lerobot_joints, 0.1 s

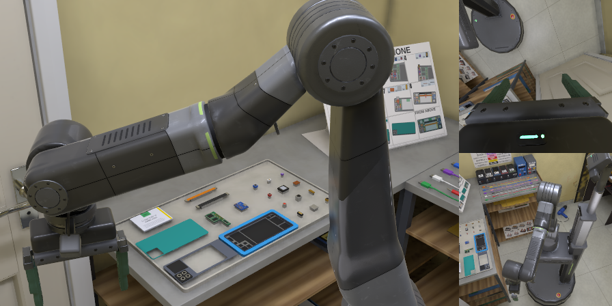R joints -75 22 86 0 72 75, 230 414 266, 1 0 -100, 0 100 0, 110. Torso joints 503. Base. Camera -477 429 866, 83 -28 -48, -32 -95 1
{"j1.pos": -75.4, "j2.pos": 22.4, "j3.pos": 86.1, "j4.pos": -0.1, "j5.pos": 71.6, "j6.pos": 75.4, "grip.pos": 100, "t1.pos": 503.2, "forward.pos": 0.0, "left.pos": 0.0, "turn_left.pos": 0.0}

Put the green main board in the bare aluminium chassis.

{"j1.pos": -75.2, "j2.pos": 22.5, "j3.pos": 86.0, "j4.pos": 0.0, "j5.pos": 71.6, "j6.pos": 75.1, "grip.pos": 100, "t1.pos": 503.2, "forward.pos": 37.9, "left.pos": 0.0, "turn_left.pos": 0.0}
